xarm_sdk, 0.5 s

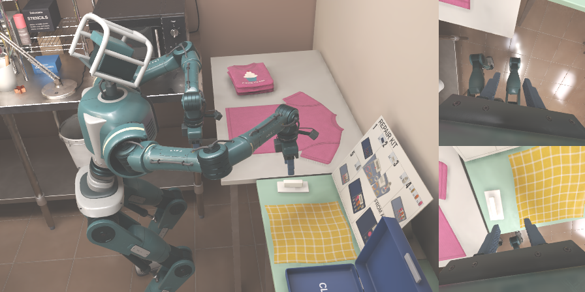R 552 -318 962, 8 -3 -100, -22 -97 1, 52. L 276 -132 968, 0 0 -100, -24 -97 0, 49. Base. Camera 28 -1408 1973, 20 77 -61, 96 -29 -5
right.set_servo_cartesian([551.8, -317.8, 962.1, 179.4, -4.5, -12.8])
right.set_gripper_position(398)
left.set_servo_cartesian([275.6, -132.5, 967.9, -179.8, 0.1, -13.7])
left.set_gripper_position(378)
base.move(0.0, 0.0, 0.0)

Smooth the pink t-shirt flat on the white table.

right.set_servo_cartesian([552.4, -317.6, 961.4, 179.4, -4.4, -12.7])
left.set_servo_cartesian([276.0, -132.2, 967.8, -179.9, 0.2, -13.7])
base.move(92.9, 77.2, 0.0)
